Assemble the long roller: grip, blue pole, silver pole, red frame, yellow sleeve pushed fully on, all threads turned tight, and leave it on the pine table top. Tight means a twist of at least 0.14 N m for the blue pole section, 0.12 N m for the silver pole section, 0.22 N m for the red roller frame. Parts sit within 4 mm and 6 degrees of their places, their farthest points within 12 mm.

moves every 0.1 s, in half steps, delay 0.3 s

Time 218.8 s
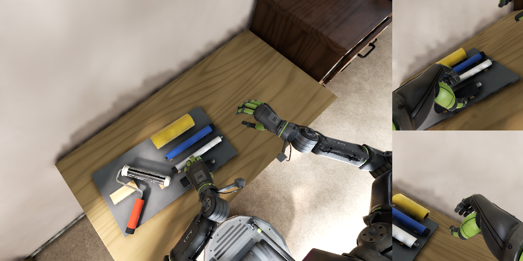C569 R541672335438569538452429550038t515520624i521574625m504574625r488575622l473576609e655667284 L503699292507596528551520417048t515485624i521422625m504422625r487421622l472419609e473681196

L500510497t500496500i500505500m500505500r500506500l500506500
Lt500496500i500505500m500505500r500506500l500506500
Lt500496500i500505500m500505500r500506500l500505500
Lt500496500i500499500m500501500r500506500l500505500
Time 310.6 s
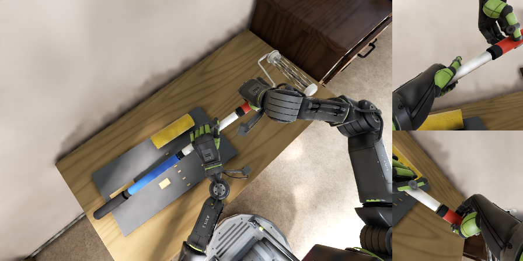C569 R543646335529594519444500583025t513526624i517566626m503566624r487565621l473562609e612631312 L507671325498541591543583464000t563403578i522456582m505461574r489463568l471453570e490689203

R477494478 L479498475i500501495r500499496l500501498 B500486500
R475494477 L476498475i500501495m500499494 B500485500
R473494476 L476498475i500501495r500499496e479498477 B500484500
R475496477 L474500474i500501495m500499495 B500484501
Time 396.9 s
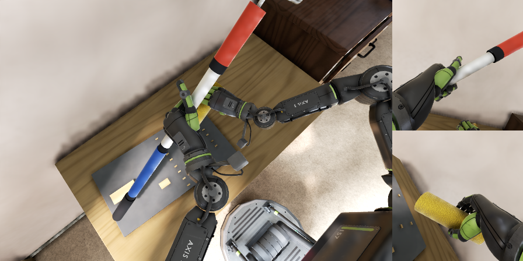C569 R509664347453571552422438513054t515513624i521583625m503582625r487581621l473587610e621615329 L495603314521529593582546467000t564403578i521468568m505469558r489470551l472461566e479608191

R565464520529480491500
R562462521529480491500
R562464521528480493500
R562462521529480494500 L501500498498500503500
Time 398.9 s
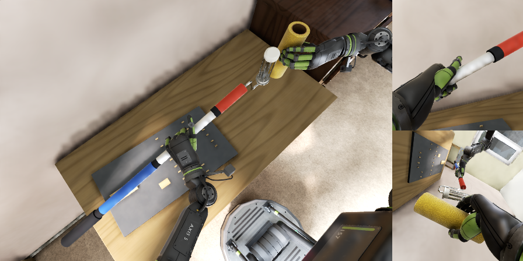C569 R573626371421522557442503419054t514513624i521583625m504582625r488582622l473587610e681629319 L486658316489554583551575457000t564403578i521468568m505469558r489470551l472461566e475627198

R488498486 L493572500491498518500e508536526
R477500478 L495560496495498511500e507530520
R465504467 L498544496e507526515
R456504458t503536491 L500524497e504516508
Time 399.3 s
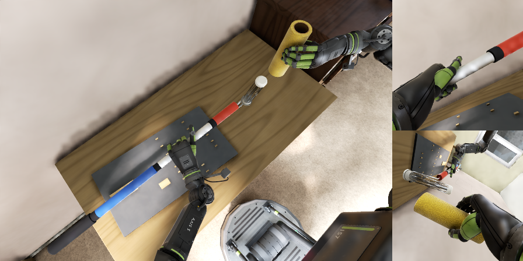C569 R574626371421521557443504418054t514513624i521583625m504582625r488582622l473587610e681629319 L483676316476559578537579451000t564403578i521468568m505469558r489470551l472461566e477635205

R449506451 L500510497e502506504
R446506448 L501504496e502502507
R451504455 Le500496503
R461504462
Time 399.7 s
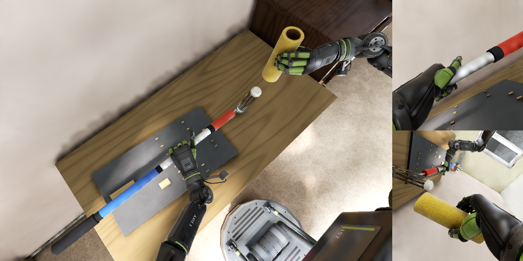C569 R566627365421521557443504418054t514513624i521583625m504582625r488582622l473587610e679629320 L482689317471559576532580450000t564403578i521468568m505469558r489470551l472461566e478641208

R471504472
R483500480
R491498488
R498498493
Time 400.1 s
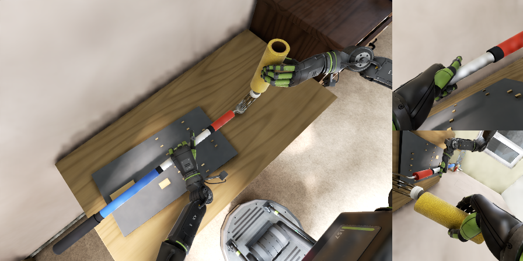C569 R556629356421521557442504418054t515513624i521583625m504582625r488582622l473587610e675628322 L482691317471559576532580450000t564403578i521468568m505469558r489470551l472461566e478642208

hold
R500498497
hold
hold
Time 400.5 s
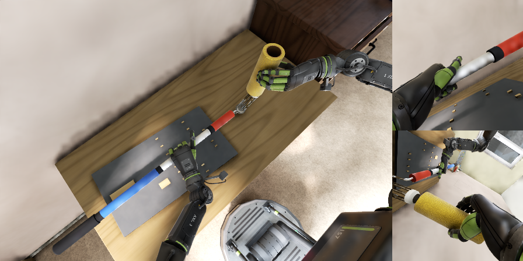C569 R553629354421521557443504418054t515513624i521583625m504582625r488582622l473587610e674627323 L482690317471559576532580450000t564403578i521468568m505469558r489470551l472461566e478642208

R501496496
hold
L498496496
L496496495
L496496495
hold
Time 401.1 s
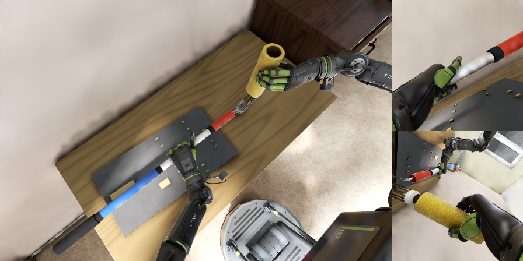C569 R553629354421521557443504418054t515513624i521583625m504582625r488582622l473587610e674627323 L482690317471559576532580450000t564403578i521468568m505469558r489470551l472461566e478642208

hold
R500498497 L498496496497500500500
R492498501 L490498497491500496500
R481500506500500497500 L481500496486500492500
R477502508 L476500495485500489500
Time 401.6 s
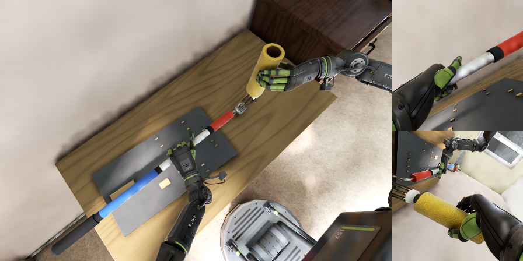C569 R553629354421521557443504418054t515513624i521583625m504582625r488582622l473587610e674627323 L481691316471559576532580450000t564403578i521468568m505469558r489470551l472461566e478642208

R478502506 L476502495484500488500e495496484
R478500506498500499500 L480498497486500492500e497498490
R478500506t503537490m501488498r500495499 L486498495489500495500e498488496
R484502505 L492496497492500497500e498490499
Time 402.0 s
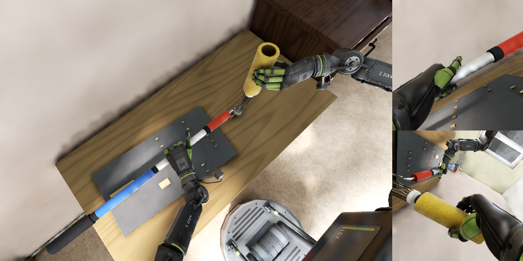C569 R550630355421522557443505418054t515513624i521583625m504582625r488582622l473587610e670626325 L478692316474564572535576445000t564403578i521468568m505469558r489470551l472461566e477639206

R489500505501498498500e484496505 Le500496500
R494496501 L500494497
R497494498500500500500
hold
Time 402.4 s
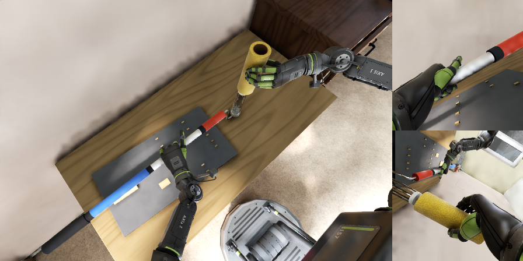C569 R545631357421524556443504418054t516513624i521583625m505582625r488581621l473587610e666626327 L474693316479572566540568439000t564403578i521468568m505469558r489470551l472461566e477639204

hold
R502498497
hold
hold
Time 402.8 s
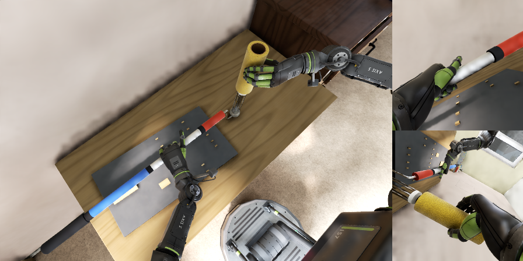C569 R543631358421524556443505418054t516513624i521583625m505582625r488581621l473587610e664625327 L474693316479572566540568439000t564403578i521468568m505469558r489470551l472461566e477639204

hold
R499496494
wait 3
R505504496501500498500
R508512496502500497500t501537490
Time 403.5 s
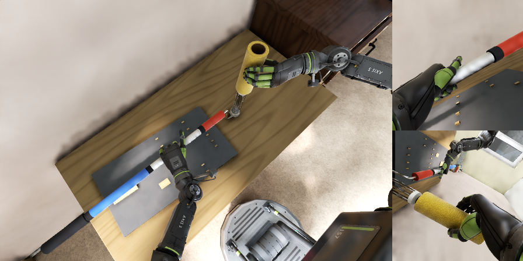C569 R543631358421524556443505418054t516513624i521583625m505582625r488581621l473587610e664625327 L474693316479572566540568439000t564403578i521468568m505469558r489470551l472461566e477639204

R505516496
R502516497
R501512498
R502510497
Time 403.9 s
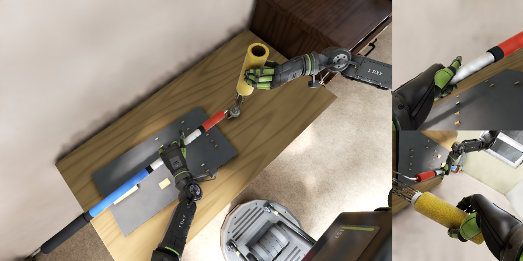C569 R544633358421525556443506418054t516513624i521583625m505582625r488581621l473587610e665625327 L474693316479572566540568439000t564403578i521468568m505469558r489470551l472461566e477639204

R502508497 L501494496498500499500
hold
hold
R500500497
